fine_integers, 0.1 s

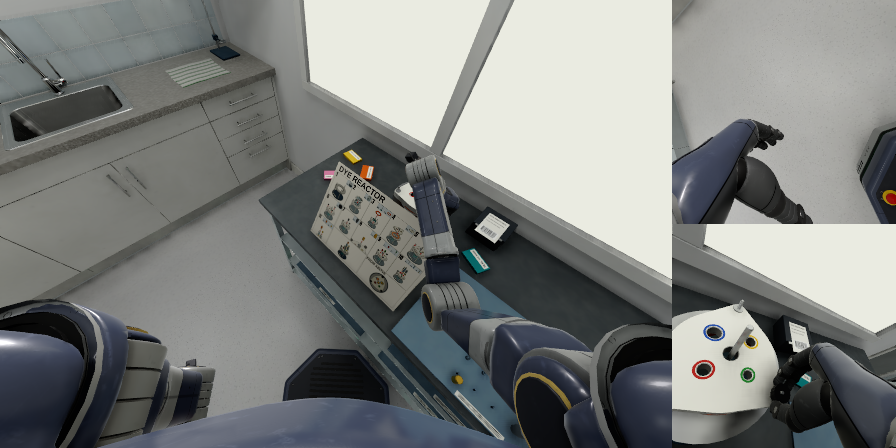R 571 -292 983, 0 0 -100, 29 -96 0, 18, tips 15 31 124, 25 63 126, 6 64 125, -10 42 56, -22 42 51. L 29 467 594, -38 -44 -81, -38 -72 57, 96, tips 15 12 123, 21 -106 124, 4 -106 125, -13 -107 122, -28 -104 102. Base. Camera 105 4 1571, 57 2 -82, 4 -100 0
57122,-29210,98257,-31041,-4537,-32,1775,1486,3097,12448,2457,6301,12572,628,6444,12521,-1011,4176,5623,-2189,4166,5101,2909,46749,59374,24675,-6651,-3602,9600,1506,1201,12308,2110,-10567,12423,400,-10621,12530,-1254,-10689,12155,-2814,-10438,10221,0,0,0

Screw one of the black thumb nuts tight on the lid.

57114,-29380,98251,-31292,2979,-31,302,1591,3990,12200,2257,5743,12418,630,6088,12369,-984,4365,5541,-2158,4166,5091,2904,46761,59396,24682,-6651,-3598,9600,1505,1198,12309,2110,-10566,12424,400,-10619,12530,-1254,-10691,12154,-2814,-10437,10222,-11,2,3
